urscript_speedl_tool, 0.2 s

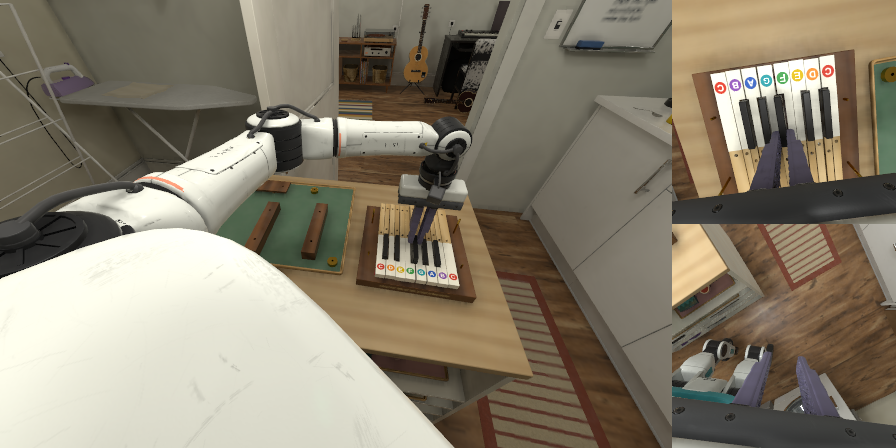R 372 274 -138, 0 100 1, 66 0 -75, 40. L 200 457 422, 0 100 0, -98 0 18, 10. Base. Head 48 44. Camera 1349, 0 70 72, 100 0 0

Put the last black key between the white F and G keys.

speedl(in_tool([0.000, 0.000, 0.000, 0.00, 0.00, 0.00]), a=5) # right
rq_move(176) # right
speedl(in_tool([0.001, 0.003, 0.023, 0.00, 0.00, 0.00]), a=5) # left
rq_move(254) # left
set_base([0.000, 0.000, 0.00])
set_head([0.00, 0.00])
